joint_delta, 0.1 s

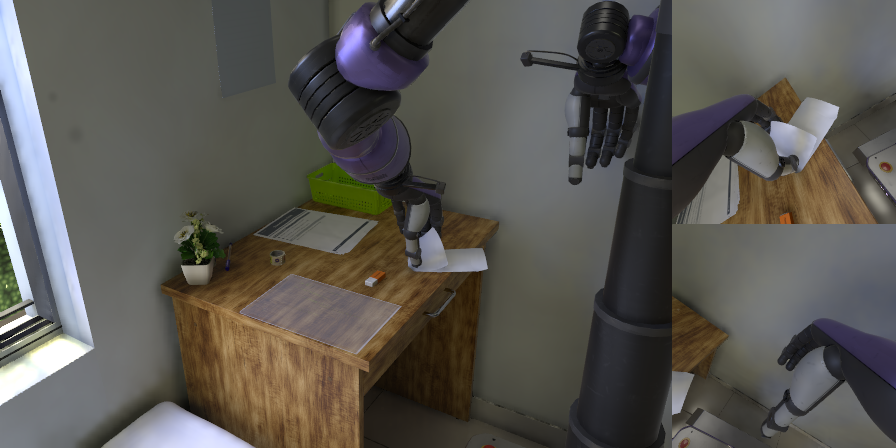R joints -39 1 -30 141 -57 -112 96, 205 -329 1017, 0 0 -100, 3 -100 0, 118, tips 16 -21 214, 37 123 219, 7 123 219, -22 124 213, -48 128 191. L joints 46 7 -96 68 68 -31 -28, 518 -160 776, -1 0 -100, -4 100 0, 70, tips 32 -55 217, 37 -150 219, 7 -151 219, -22 -152 213, -48 -155 191. Torso joints 806. Camera -24 1036 1445, 50 -76 -41, -84 -54 -2

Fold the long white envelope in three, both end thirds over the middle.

R501499501500501498498500t500500500i500501500m500500500l500500500 L506478509434666452261503t496504501i500500500m500501500r500501500l500500500
